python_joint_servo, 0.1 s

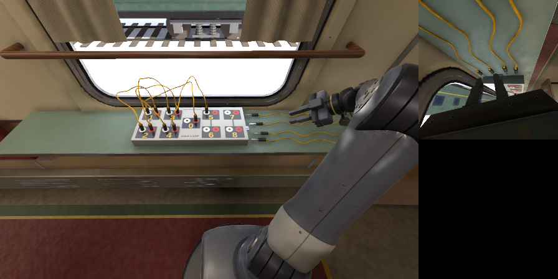R joints 40 33 76 45 84 43, 506 -168 81, 34 63 -70, -94 17 -31, 26. Torso joints 299. Base. Head 0 50. Camera 18 152 521, 65 0 -76, 0 -100 0
arm.servo_j([0.695, 0.575, 1.330, 0.782, 1.472, 0.750])
arm.gripper.move(0.026)
torso.move(0.299)
base.move(0.000, 0.000, 0.000)
head.move(0.000, 0.865)

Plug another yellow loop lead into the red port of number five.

arm.servo_j([0.662, 0.605, 1.346, 0.858, 1.429, 0.884])
